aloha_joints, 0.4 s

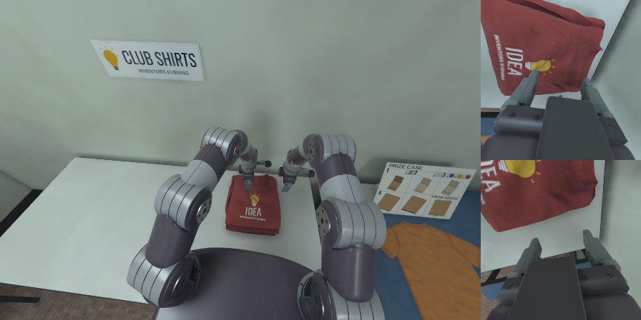R joints -6 48 21 80 1 23 -87, 538 -136 217, 13 2 -99, 99 5 13, 80. L joints -18 49 23 75 0 26 110, 528 41 213, 12 -4 -99, 99 5 12, 80. Torso joints 858. Base. Camera 22 11 970, 63 9 -77, 15 -99 0
[-0.307, 0.847, 0.406, 1.306, 0.006, 0.452, 1.918, 0.86, -0.109, 0.830, 0.372, 1.395, 0.010, 0.409, -1.518, 0.85, 0.858, 0.000, 0.000, 0.000]

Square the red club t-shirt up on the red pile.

[-0.364, 0.749, 0.473, 1.444, 0.007, 0.408, 1.976, 0.86, -0.100, 0.720, 0.450, 1.558, 0.009, 0.341, -1.526, 0.85, 0.858, 0.000, 0.000, 0.000]
